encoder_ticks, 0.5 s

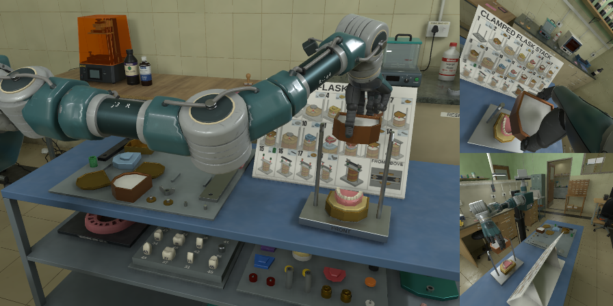R joints 119 97 -95 65 87 -75 -16, 386 -710 1100, -1 1 -100, 96 -29 -1, 83, tips 15 -2 125, 24 94 125, 6 98 125, -10 42 56, -22 42 51. Torso joints 707. Base. Camera -450 -696 1397, 86 29 -41, 31 -95 -2
3399,3151,971,2792,3037,1192,1862,83,15,-2,125,24,94,125,6,98,125,-10,42,56,-22,42,51,707,0,0,2048

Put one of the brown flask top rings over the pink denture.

3400,3202,753,2824,3120,1404,1836,68,16,33,124,22,73,126,6,78,124,-10,42,57,-21,41,52,708,0,0,2048
